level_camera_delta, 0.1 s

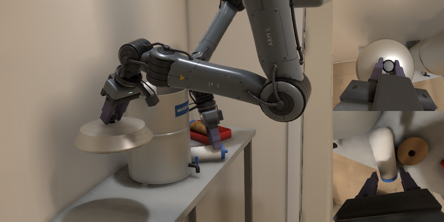R 139 568 1562, 19 97 -16, -11 19 98, 60. L -167 344 1208, -41 82 39, 69 0 73, 31. Base. Camera 1323, -2 27 96, 100 6 0

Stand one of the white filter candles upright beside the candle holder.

R503522495499500501500 L500499500500500500469 B500500500
